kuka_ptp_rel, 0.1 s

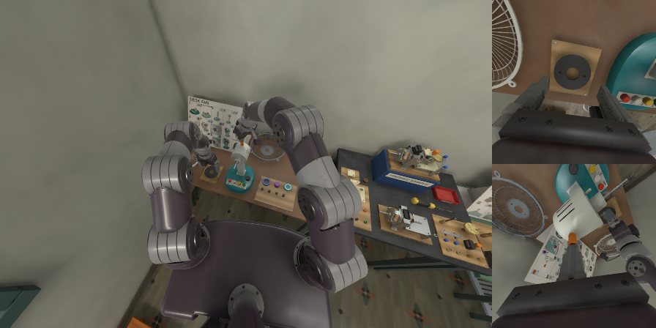R joints -28 41 14 71 12 35 -30, 550 100 301, 24 26 -94, -75 66 -1, 0. L joints 12 52 39 59 0 31 156, 496 282 81, -1 0 -100, -21 -98 1, 94. Torso joints 798. Base. Camera 10 9 901, 55 7 -84, 12 -99 0

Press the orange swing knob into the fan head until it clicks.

; hold
